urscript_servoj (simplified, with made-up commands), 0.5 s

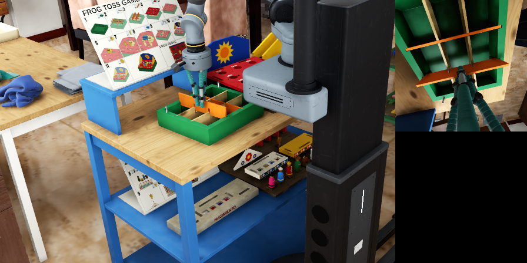R joints 35 -60 46 121 -2 16 77, 474 47 88, -1 0 -100, -84 -54 1, 11. Torso joints 851. Base. Camera -745 1104 816, 68 -57 -46, -67 -73 -8
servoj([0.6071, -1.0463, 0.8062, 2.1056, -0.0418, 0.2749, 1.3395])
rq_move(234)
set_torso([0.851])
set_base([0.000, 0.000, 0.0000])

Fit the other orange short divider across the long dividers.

servoj([0.6112, -1.0507, 0.9355, 2.0672, 0.0049, 0.1689, 1.3493])
rq_move(255)
